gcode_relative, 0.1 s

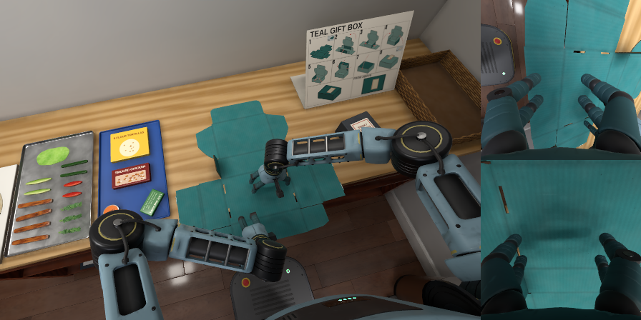R 461 -45 898, 0 0 -100, 0 100 0, 108, tips 18 -62 131, 19 61 131, -19 61 131, -19 -62 131. L 310 66 944, 42 7 -90, 90 6 43, 55, tips 18 36 131, 19 -35 131, -19 -35 131, -19 35 131. Base. Camera 215 104 1681, 41 -8 -91, -23 -97 -2

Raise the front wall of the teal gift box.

T1 G91 G1 X0.4 Y-0.8 Z-4.9 A0.0 B0.0 C0.0 S107.8
T2 G91 G1 X-6.7 Y-1.2 Z-16.2 A0.2 B-0.2 C-0.7 S55.2
